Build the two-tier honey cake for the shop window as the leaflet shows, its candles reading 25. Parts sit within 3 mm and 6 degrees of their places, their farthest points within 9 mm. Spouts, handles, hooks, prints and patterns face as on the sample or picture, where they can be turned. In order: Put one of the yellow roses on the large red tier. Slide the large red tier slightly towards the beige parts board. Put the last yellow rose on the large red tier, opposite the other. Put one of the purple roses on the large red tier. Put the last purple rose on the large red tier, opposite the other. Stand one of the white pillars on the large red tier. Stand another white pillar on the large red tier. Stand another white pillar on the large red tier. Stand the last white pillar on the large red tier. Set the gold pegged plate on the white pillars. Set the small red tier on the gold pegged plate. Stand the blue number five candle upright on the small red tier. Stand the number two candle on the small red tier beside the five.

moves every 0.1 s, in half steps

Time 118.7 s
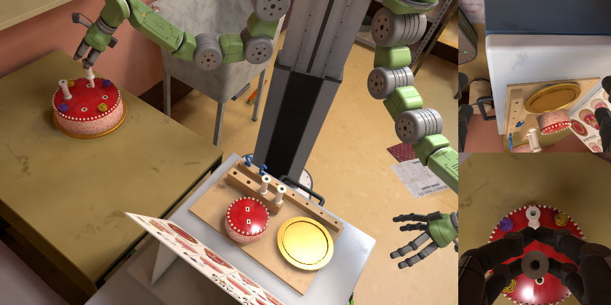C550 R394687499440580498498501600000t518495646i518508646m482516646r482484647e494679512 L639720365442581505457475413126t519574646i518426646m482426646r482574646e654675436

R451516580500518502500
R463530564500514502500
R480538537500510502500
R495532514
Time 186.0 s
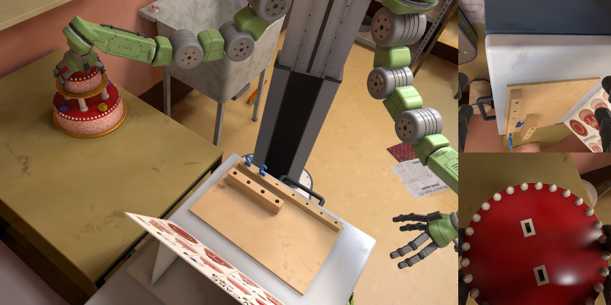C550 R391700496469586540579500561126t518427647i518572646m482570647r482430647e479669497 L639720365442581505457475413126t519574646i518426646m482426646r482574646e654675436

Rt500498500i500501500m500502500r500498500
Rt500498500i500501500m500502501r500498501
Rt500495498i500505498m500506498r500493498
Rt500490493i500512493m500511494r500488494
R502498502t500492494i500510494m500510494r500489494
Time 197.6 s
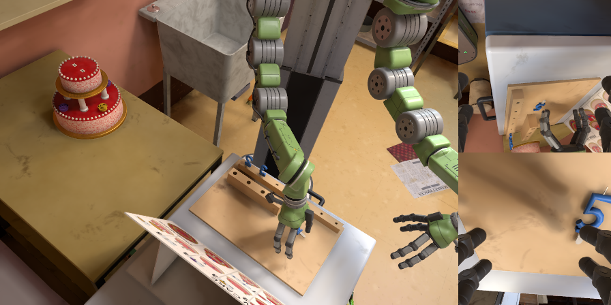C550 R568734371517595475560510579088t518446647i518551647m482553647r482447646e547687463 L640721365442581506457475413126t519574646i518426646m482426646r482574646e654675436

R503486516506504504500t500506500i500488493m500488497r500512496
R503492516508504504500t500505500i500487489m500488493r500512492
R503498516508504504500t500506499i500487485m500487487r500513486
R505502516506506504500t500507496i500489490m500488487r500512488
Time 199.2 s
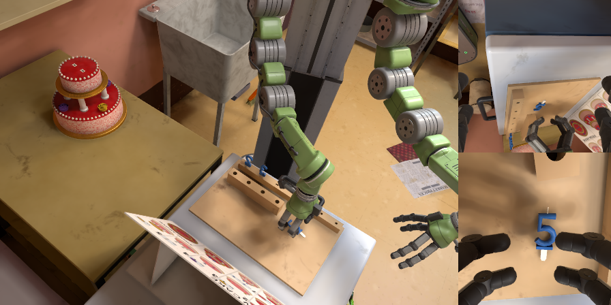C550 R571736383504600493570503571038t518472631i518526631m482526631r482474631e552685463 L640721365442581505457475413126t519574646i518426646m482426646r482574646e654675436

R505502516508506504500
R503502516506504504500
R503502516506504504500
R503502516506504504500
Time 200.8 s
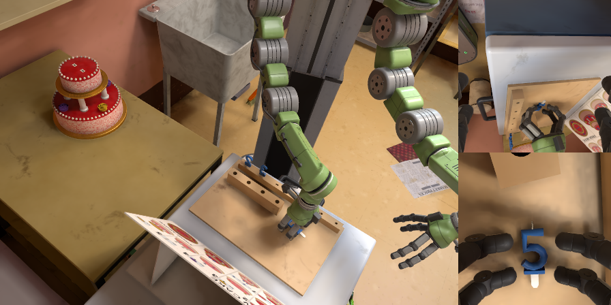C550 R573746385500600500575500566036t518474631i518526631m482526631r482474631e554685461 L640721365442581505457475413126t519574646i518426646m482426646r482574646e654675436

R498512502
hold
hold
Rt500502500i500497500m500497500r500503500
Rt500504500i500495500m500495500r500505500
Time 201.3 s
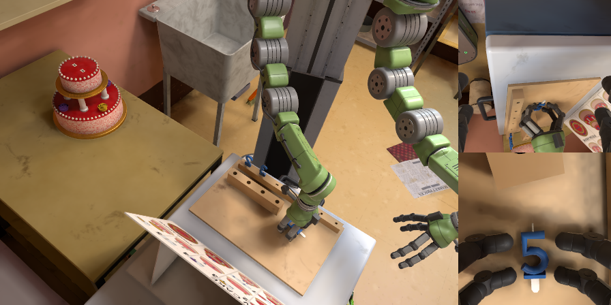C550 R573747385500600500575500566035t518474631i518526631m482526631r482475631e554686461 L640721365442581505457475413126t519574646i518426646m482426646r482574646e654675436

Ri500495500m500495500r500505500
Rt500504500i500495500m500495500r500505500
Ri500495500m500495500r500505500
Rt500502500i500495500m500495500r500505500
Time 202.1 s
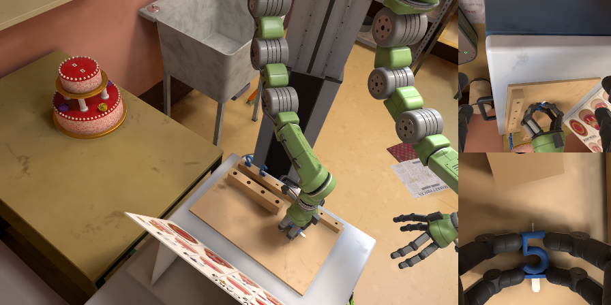C550 R573747385500600500575500566017t518482631i518515631m482518631r482482631e554686461 L640721365442581505457475413126t519574646i518426646m482426646r482574646e654675436

Rt500502498i500495497m500493497r500507497
Rr500507497
hold
hold
R498492504
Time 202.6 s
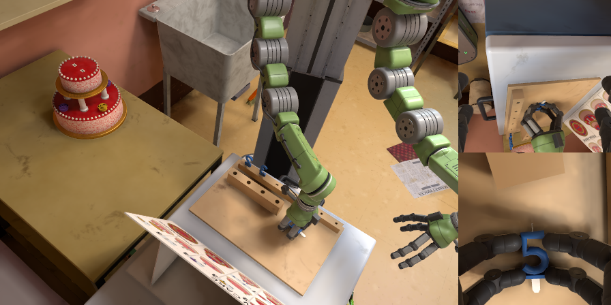C550 R573747385500600500575500566017t518482630i518515630m482517631r482483631e554686461 L640721365442581505457475413126t519574646i518426646m482426646r482574646e654675436

R498486504
R498480502
R500476502
R498466502
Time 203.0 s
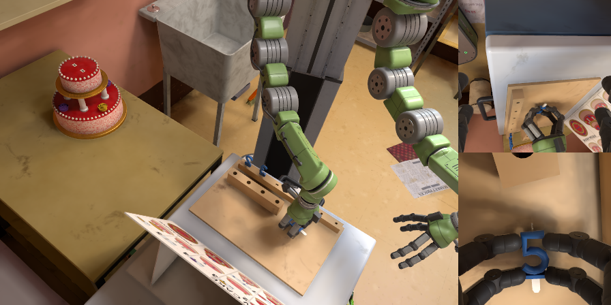C550 R573744385500600500575500566017t518482630i518515630m482517631r482483631e554685461 L640721365442581505457475413126t519574646i518426646m482426646r482574646e654675436

R498456504
R498454502
R500464504
R500478502
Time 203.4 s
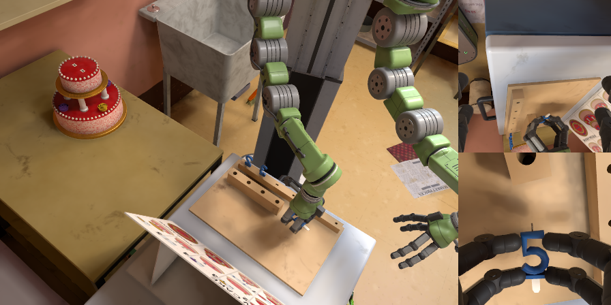C550 R573736385500600500575500566017t518482630i518515630m482517631r482483631e554683461 L640721365442581505457475413126t519574646i518426646m482426646r482574646e654675436

hold
hold
hold
R496494508504494504500
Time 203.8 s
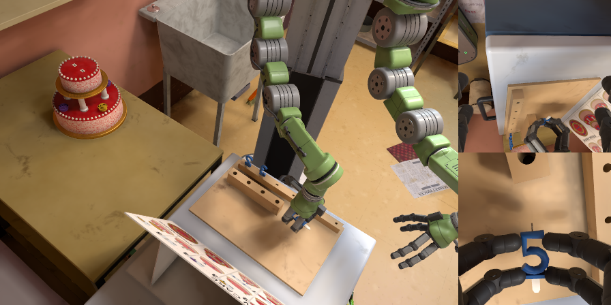C550 R573735385500600500575500566017t518482630i518515630m482517631r482483631e555682460 L640721365442581505457475413126t519574646i518426646m482426646r482574646e654675436

R495490514508486510500
R495484520515474517500
R493480524521464525500
R491476528523456531500
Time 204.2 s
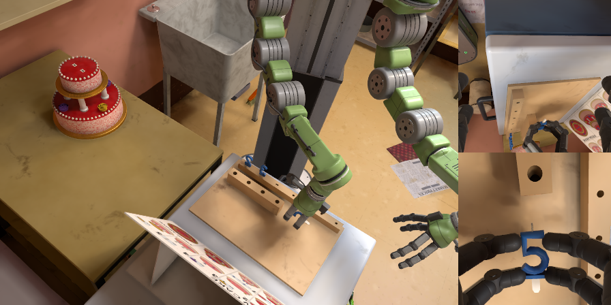C550 R571732389488599509563501578017t518482630i518515630m482517631r482483631e558676458 L640721365442581505457475413126t519574646i518426646m482426646r482574646e654675436

R492476534524452537500
R492476538522450541500
R492476540520448543500
R490478540514448543500
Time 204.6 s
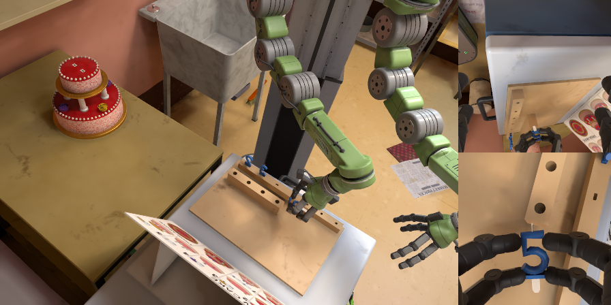C550 R569727395457589514531501595017t518482630i518515630m482517631r482483631e566668459 L640721365442581506457475413126t519574646i518426646m482426646r482574646e654675436

R490480540510450546500e532508545
R490482540506450546500e525528559 Le500498496
R490482542502448546500
R488484543498448546500
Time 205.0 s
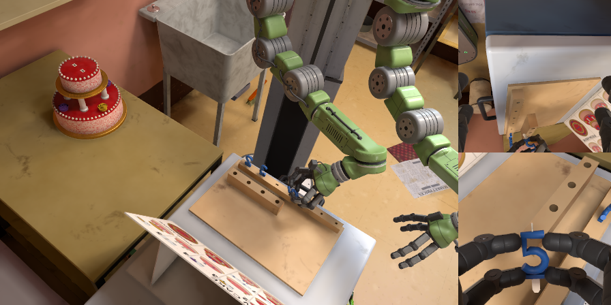C550 R566723403429571495494501600017t518482630i518515630m482517631r482483631e570672472 L640721365442581506457475413126t519574646i518426646m482426646r482574646e654675436

R486484543492450546500
R486484543488450547500
R486486543484450545500
R484486543480450543500
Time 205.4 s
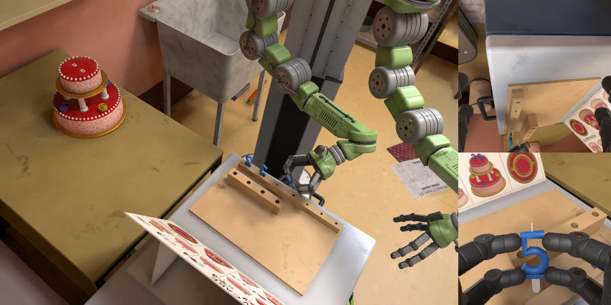C550 R564719410418544463459500591017t518482630i518515630m482517631r482483631e565682492 L640721365442581506457475413126t519574646i518426646m482426646r482574646e654675436

R484486543476448541500
R482490543472448539500
R482500541470450535500
R485526533473460527500
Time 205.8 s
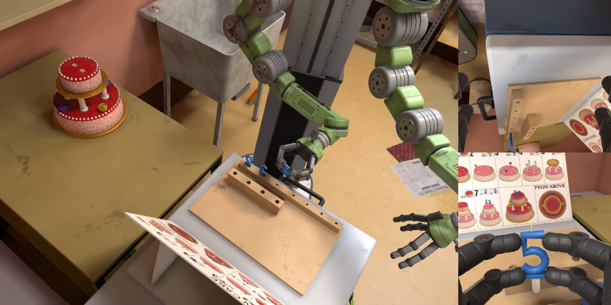C550 R561716417431512429428500570017t518482630i518515630m482517631r482483631e549690513 L640720365442581506457475413126t519574646i518426646m482426646r482574646e654675436

R489552525481472517500
R493556512488484509500
R496542504
R500520502
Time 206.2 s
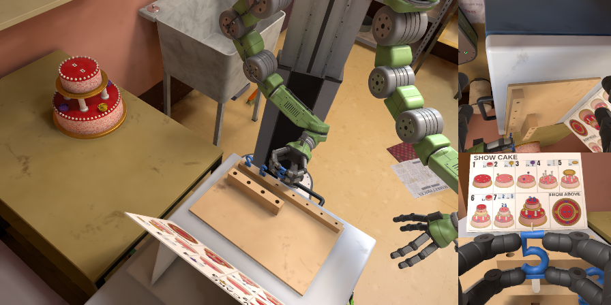C550 R560725420440500420420500560017t518482630i518515630m482517631r482483631e544695517 L640721365442581505457475413126t519574646i518426646m482426646r482574646e654675436

hold
R498500504
hold
hold
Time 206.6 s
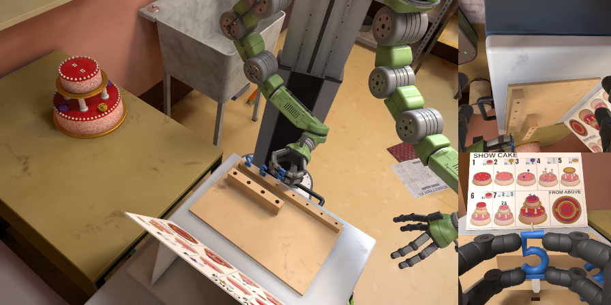C550 R560726420440500420420500560017t518482630i518515630m482517631r482483631e544695517 L640720365442581505457475413126t519574646i518426646m482426646r482574646e654675436

hold
R498506500498500498500
R496512498498500496500
R496516500
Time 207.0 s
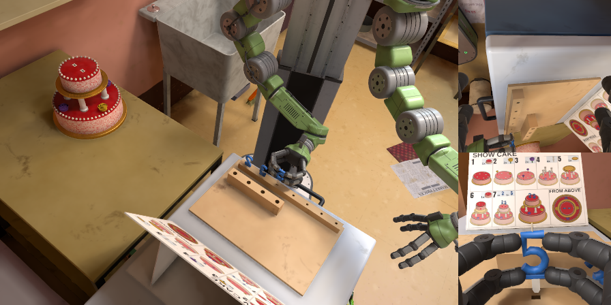C550 R560727420440500420420501560017t518482630i518515630m482517631r482483631e544695517 L640721365442581505457475413126t519574646i518426646m482426646r482574646e654675436

R498514502498500498500
R498512502
R500510502
hold
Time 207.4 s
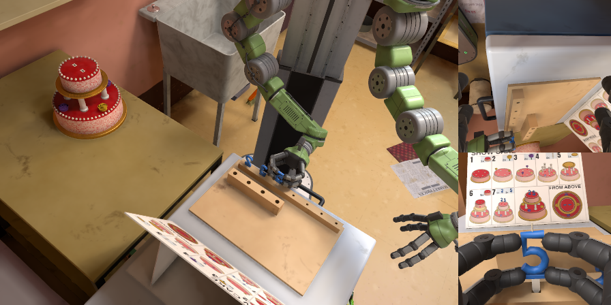C550 R559730419440500420420502560017t518482630i518515630m482517631r482483631e545696516 L640721365442581505457475413126t519574646i518426646m482426646r482574646e654675436

R498502502
hold
hold
R500504504
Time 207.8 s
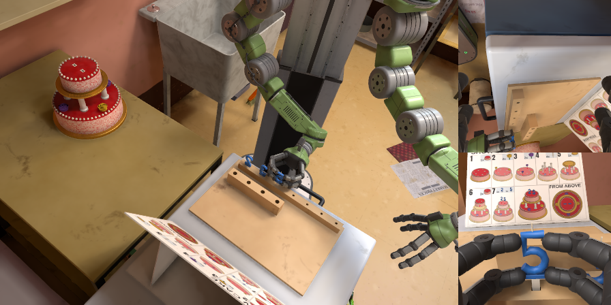C550 R559731419440500420420502560017t518482630i518515630m482517631r482483631e545696516 L640721365442581505457475413126t519574646i518426646m482426646r482574646e654675436

R500508502
R498512502
R498510502t500502499i500497499m500496499r500504499
Rt500501500i500499500m500498500r500502500
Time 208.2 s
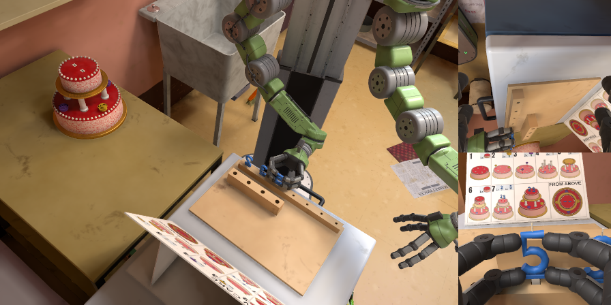C550 R559732419440500420420502560017t518482630i518515630m482517631r482483631e546697515 L640721365442581505457475413126t519574646i518426646m482426646r482574646e654675436

R498502502t500499500i500501500m500501500r500499500
R498500502t500498500i500501500
Ri500502499m500502499r500498499
Rt500497500i500503500m500503500r500498500
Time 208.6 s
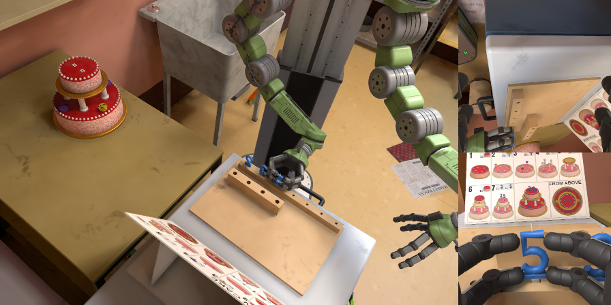C550 R560733419440500420420502560020t518480631i518516631m482518631r482482631e546697515 L640721365442581505457475413126t519574646i518426646m482426646r482574646e654675436

Rt500496500i500504500m500505500r500496500
Rt500497500m500505500
Rm500504500
Rm500503500
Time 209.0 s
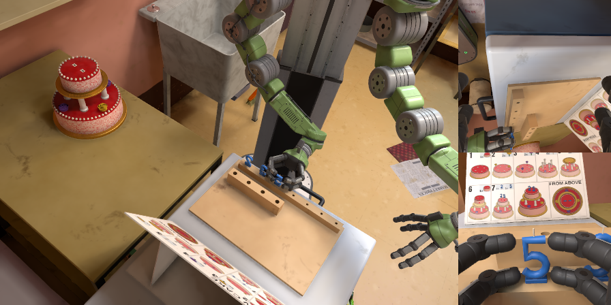C550 R559733419440500420420502560027t518476631i518520631m482523631r482478631e546697515 L640721365442581505457475413126t519574646i518426646m482426646r482574646e654675436

hold
hold
R500498504
R507496514m500499500
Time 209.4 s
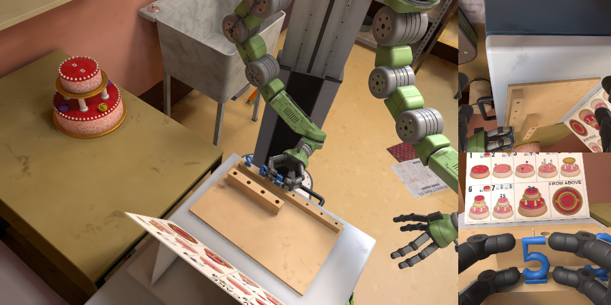C550 R560733419440500420420502560028t518476631i518520631m482525631r482478631e546697515 L640721365442581505457475413126t519574646i518426646m482426646r482574646e654675436

R515490523502500498500
R515476525508504494500i500503500
R513460517514508489500t500501500m500499500
R506446510519512485500
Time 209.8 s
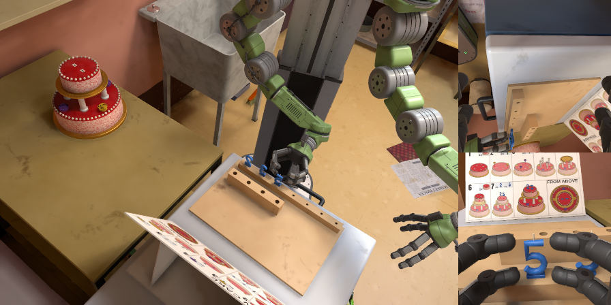C550 R562729424439507421421502562029t518476631i518522631m482524631r482478631e545695517 L640721365442581505457475413126t519574646i518426646m482426646r482574646e654675436

R502438504523516481500
R500436500525518479500
R500442500523516481500
R500456500517510487500e510488490
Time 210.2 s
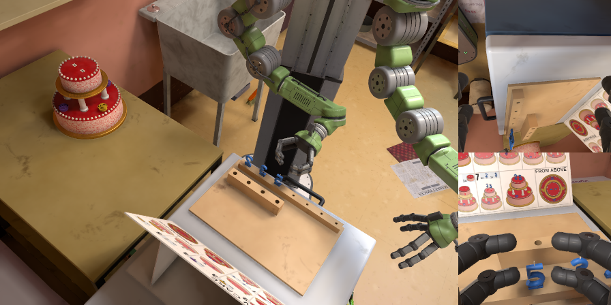C550 R563717424433528431429501570030t518477631i518523631m482523631r482478631e546688516 L640721365442581505457475413126t519574646i518426646m482426646r482574646e654675436

R498470502510508492500e508498492
R498486502504504496500e506502494
hold
hold
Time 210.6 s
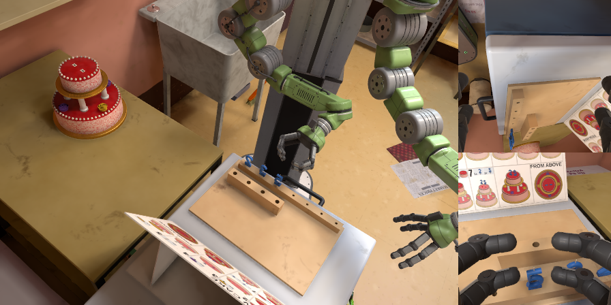C550 R563714424432534435431500572030t518477631i518523631m482523631r482478631e547688515 L640721365442581505457475413126t519574646i518426646m482426646r482574646e654675436

R498498502
Rr500499500
Rt500494506i500506506m500506506r500494506
Rt500483513i500522515m500521515r500478515
Rt500464516i500539516m500539516r500461516
Rt500458510i500543509m500543509r500457509
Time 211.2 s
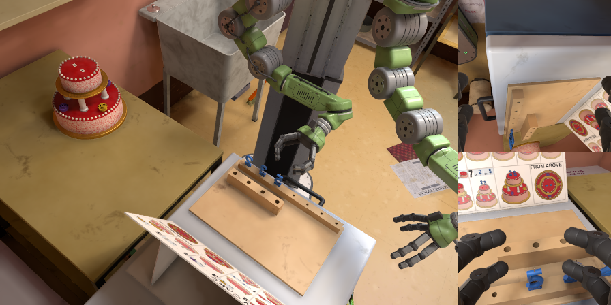C550 R563714424432534435431500572068t518459644i518544645m482544645r482457645e547688515 L640721365442581505457475413126t519574646i518426646m482426646r482574646e654675436

Rt500469503
Rt500483499i500515499m500515499r500485499
Ri500505499m500505499r500495499
hold
L498496502
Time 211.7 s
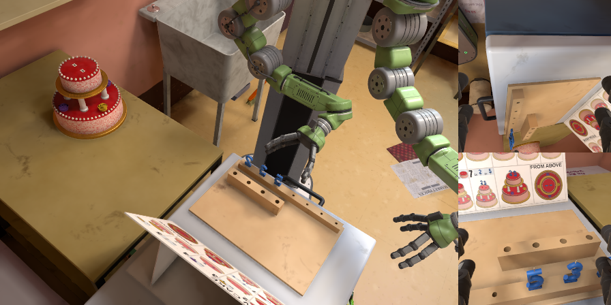C550 R563714424432534435431500572126t518426647i518574647m482574647r482426647e547688515 L640721365442581505457475413126t519574646i518426646m482426646r482574646e654675436

R498488504e502490498 L498486502e500488498
R498472504e502474498 L498472502e500472498
R500458502e502460498 L500456504e500458498
R500454502e502456498 L498452504e500454498
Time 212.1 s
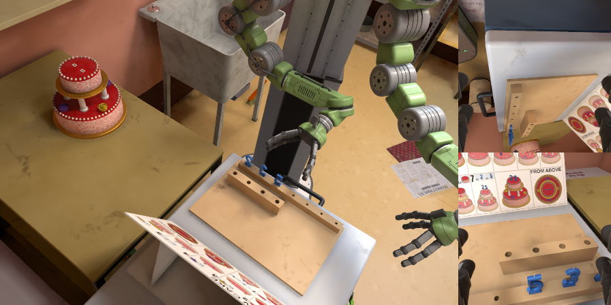C550 R563709424432534435431500572126t518426647i518574647m482574647r482426647e547683515 L640716365442581506457475413126t519574646i518426646m482426646r482574646e654671436

R498456504e502456498 L498456504e500456498
R498470504e502468498 L498470504e500468498
hold
hold
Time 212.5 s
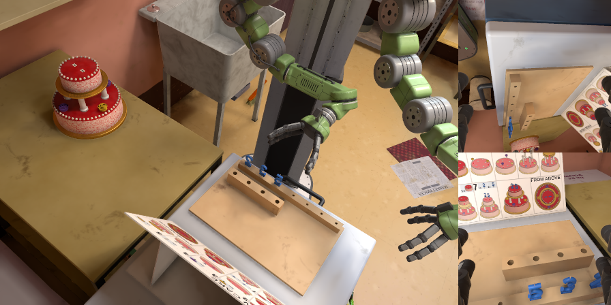C550 R563702424432534435431500572126t518426647i518574647m482574647r482426647e547676515 L640709365442581505457475413126t519574646i518426646m482426646r482574646e654664436

hold
hold
hold
R498498502502504498500t500504500i500496500m500496500r500504500
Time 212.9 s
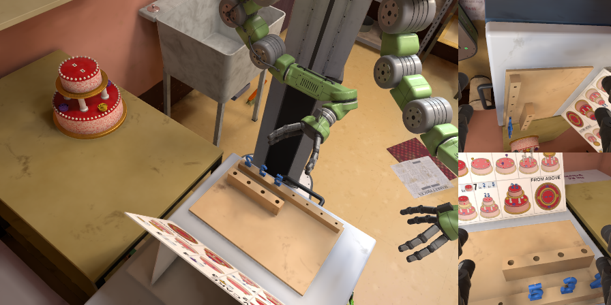C550 R563703424432534435431500572126t518426647i518574647m482574647r482426647e547677515 L640709365442581506457475413126t519574646i518426646m482426646r482574646e654664436

R498500502504508496500t500510500i500490500m500490500r500510500
R500502500506514492500t500511500i500488500m500488500r500511500
R502504496508520490500t500510500i500489500m500489500r500511500
R502506496509526486500t500507500i500489500m500489500r500510500
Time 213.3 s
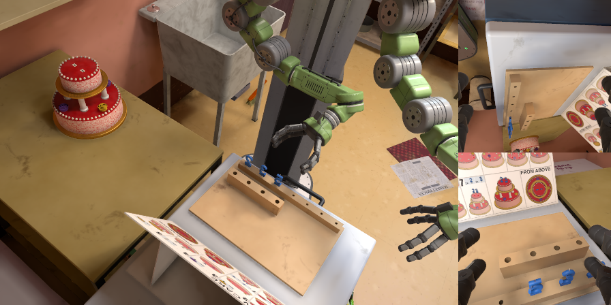C550 R563704423427541445440500580105t518439647i518560647m482560647r482439647e551675511 L640709365442581505457475413126t519574646i518426646m482426646r482574646e654664436

R500506496511528483500t500506500i500489500m500489500r500510500
R500506496509528484500t500505500i500489500m500489500r500510500
R500506496509526484500t500506500i500489500m500489500r500510500
R500508498507526482500t500507500i500489500m500489500r500511500
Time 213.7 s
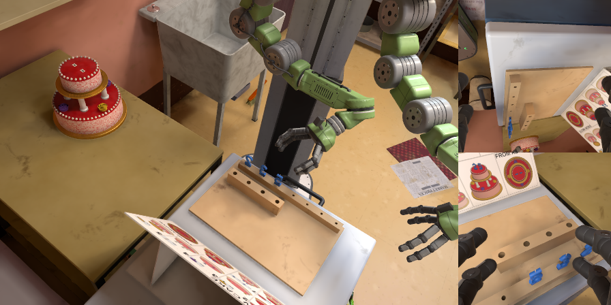C550 R563706422423553464457500590084t518446647i518547647m482547647r482452647e557672502 L640709365442581505457475413126t519574646i518426646m482426646r482574646e654664436

R498506498507528482500t500508500i500488500m500489500r500511500
R498506496507528482500t500508500i500488500m500488500r500511500
R500506496505528482500t500509500i500488500m500488500r500512500
R500508496503528480500t500509500i500488500m500488500r500512500
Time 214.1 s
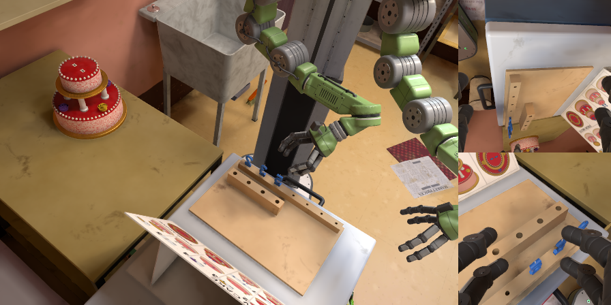C550 R563708422425564482477500597060t518457647i518533647m482533647r482465647e561668495 L640709365442581505457475413126t519574646i518426646m482426646r482574646e654664436

R498506496503526480500t500508500i500488500m500488500r500512500
R498506496503526480500t500511500i500488500m500487500r500513500
R498508498501528480500t500512500i500494500m500494500r500506500e503474468 Le500500498
R498508498501528482500t500513499i500495499m500494499r500506499
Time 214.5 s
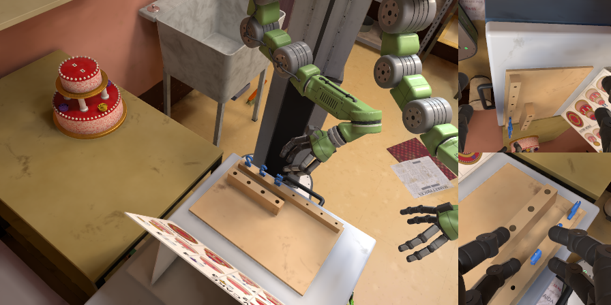C550 R564710421433574497496501600035t518470647i518521647m482522647r482477647e562664488 L640709365442581505457475413126t519574646i518426646m482426646r482574646e654664436

R498506498501526482500t500510499i500499499m500498499r500502499
R498508498499526480500t500503499i500492498m500492498r500509498
R498508498497528480500t500502500i500499500m500499500r500502500e491490478 Le500500498
R498510498495528480500i500501500r500500501e491488480 Le500502498
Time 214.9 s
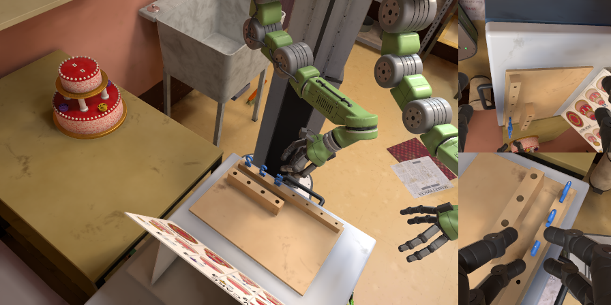C550 R564712420444583509516500599025t518477646i518517646m482517646r482482646e561661483 L640709365442581505457475413126t519574646i518426646m482426646r482574646e654664436

R498510498495528482500t500505499i500497499m500497499r500503499e489494482
R496510498495528482500t500502500i500501501m500501501r500499500e487500487
R496510498493526482500i500499500m500499500r500502499e485502489
R498512498493526480500t500504499i500495499m500495499r500506499e484502493
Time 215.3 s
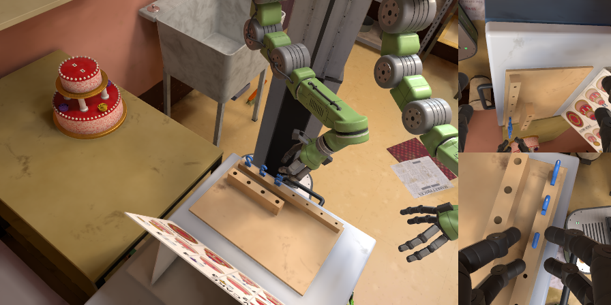C550 R564715419458589515535501594022t518479646i518518646m482517646r482482646e559660481 L640709365442581505457475413126t519574646i518426646m482426646r482574646e654665436

R498514500493528482500t500501500i500499500m500501500r500500501e484506495
R498516498491528482500i500502501m500503501r500498501e484512499 Le500494496
R496520500489528482500t500499501e482516503
R496524500489526484500e482526505 Le500494498
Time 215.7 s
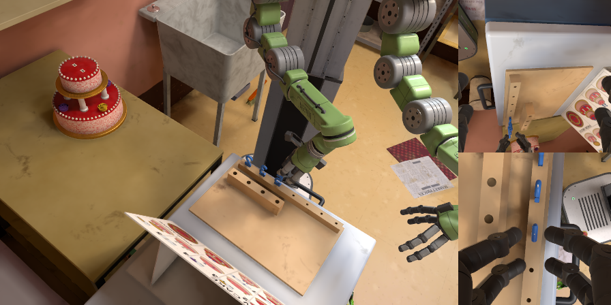C550 R564719419473595517553500585021t518481646i518518647m482519647r482482647e555662481 L640709365442581505457475413126t519574646i518426646m482426646r482574646e654664436

R498528500491522486500m500501500
R498526500494516490500r500499500
R498520502496512492500
R498512502
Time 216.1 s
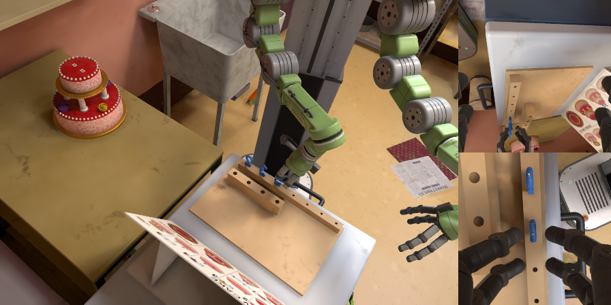C550 R564724418481597516563500578022t518481647i518518647m482519647r482481647e553668482 L640709365442581505457475413126t519574646i518426646m482426646r482574646e654664436

hold
hold
hold
R498506504498496500500t500502499i500497499m500497499r500503499
R498512504498494500500t500507498i500490497m500490497r500510497
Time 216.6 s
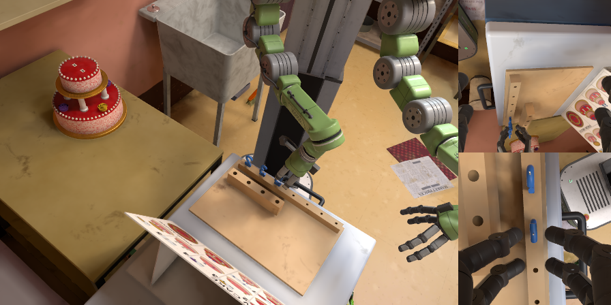C550 R564726418481597515561500579020t518482646i518517646m482518646r482482646e552669482 L640709365442581505457475413126t519574646i518426646m482426646r482574646e654664436

R498516504498492500500t500505500i500495500m500495500r500505500
R500514502498492500500i500497501m500497501r500503501
Rt500502501i500498501m500498501r500502501
R498502502t500504501i500496501m500496501r500504501
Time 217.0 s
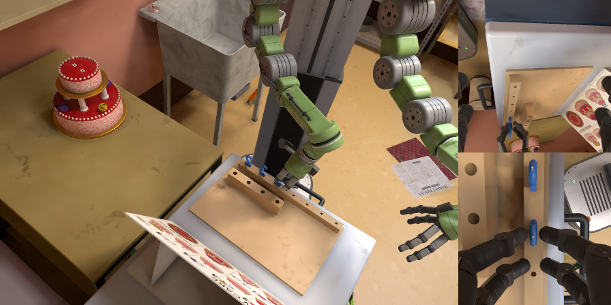C550 R565728418480597513558501581009t518487646i518512646m482512646r482488646e552672484 L640709365442581505457475413126t519574646i518426646m482426646r482574646e654664436

Rt500505500i500495500m500495500r500505500
Rt500505500i500495500m500495500r500505500
Rt500500499i500500499m500495500r500505500
Rt500503499i500496498m500498499r500502499
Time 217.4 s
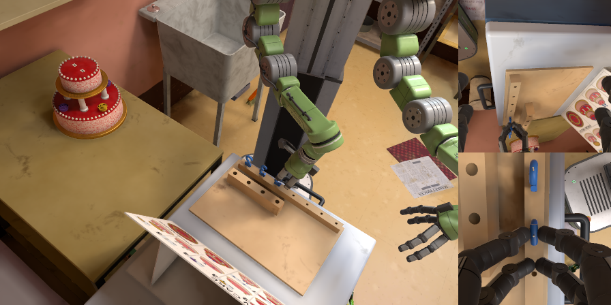C550 R564728418480597513558501581006t518489647i518511647m482507647r482493647e552672483 L640709365442581505457475413126t519574646i518426646m482426646r482574646e654664436

Rt500510496i500486494m500489495r500511495
Rt500517493i500477489m500480489r500520489
R498486504t500519490i500473485m500476486r500524486
R500472504
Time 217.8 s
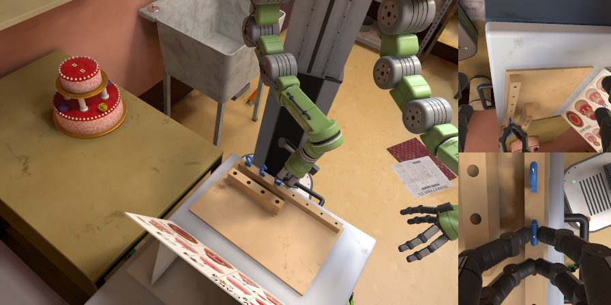C550 R564726418480597513558501581002t518491646i518509646m482505645r482495645e552671484 L640709365442581505457475413126t519574646i518426646m482426646r482574646e654664436

R500464502i500473485
R498466502t500518491
R498478502
hold
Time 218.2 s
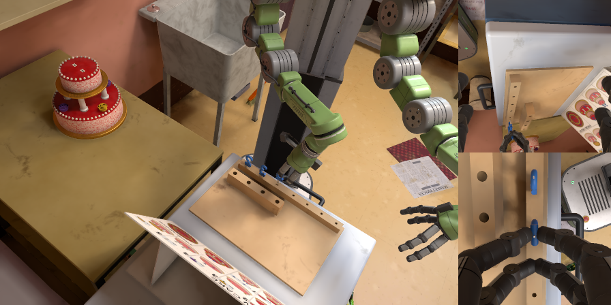C550 R564721418480597513558501581002t518491646i518509646m482505645r482495645e552667483 L640709365442581505457475413126t519574646i518426646m482426646r482574646e654664436

hold
R486492503
R470480503498500500500
R448466504494500500500
